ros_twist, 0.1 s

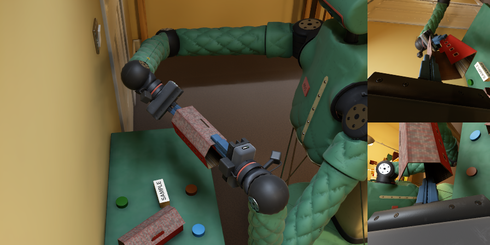R 588 152 212, -66 57 -49, 72 29 -63, 0. L 544 305 273, 37 -93 -1, 14 6 -99, 0. Camera 719 1082 1008, -9 -76 -65, -99 15 -3

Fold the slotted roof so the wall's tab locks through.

right_twist: {linear: {x: -0.014, y: -0.010, z: 0.014}, angular: {x: 0.23, y: -0.63, z: -0.01}}
right_gripper: {position: 0.000}
left_twist: {linear: {x: 0.000, y: -0.002, z: -0.028}, angular: {x: -0.24, y: 0.45, z: 0.05}}
left_gripper: {position: 0.000}
